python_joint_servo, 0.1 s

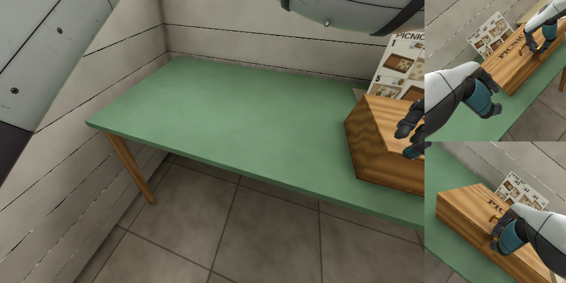R joints 91 103 -52 120 86 -48 19, 605 -533 153, 10 1 -100, 99 10 10, 6, tips 22 44 153, 30 71 155, 5 70 154. L joints 150 7 -93 112 75 -77 88, 568 -265 217, 0 0 -100, -93 38 0, 30, tips 21 -32 153, 30 -83 155, 6 -83 154. Torso joints 291. Base. Camera 252 24 441, 66 21 -72, 30 -95 0
right.servo_j([1.585, 1.801, -0.910, 2.101, 1.498, -0.841, 0.326])
right.gripper.move(0.006)
right.move_thumb(0.022, 0.044, 0.153)
right.move_index(0.030, 0.071, 0.155)
right.move_middle(0.005, 0.070, 0.154)
left.servo_j([2.618, 0.119, -1.623, 1.954, 1.315, -1.352, 1.531])
left.gripper.move(0.030)
left.move_thumb(0.021, -0.032, 0.153)
left.move_index(0.030, -0.083, 0.155)
left.move_middle(0.006, -0.083, 0.154)
torso.move(0.291)
base.move(0.000, 0.000, 0.000)

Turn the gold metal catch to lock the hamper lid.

right.servo_j([1.596, 1.795, -0.922, 2.048, 1.687, -0.824, 0.036])
right.gripper.move(0.000)
right.move_thumb(0.024, 0.065, 0.145)
right.move_index(0.029, 0.055, 0.149)
right.move_middle(0.006, 0.063, 0.152)
left.gripper.move(0.031)
left.move_index(0.030, -0.082, 0.154)
left.move_middle(0.006, -0.084, 0.154)
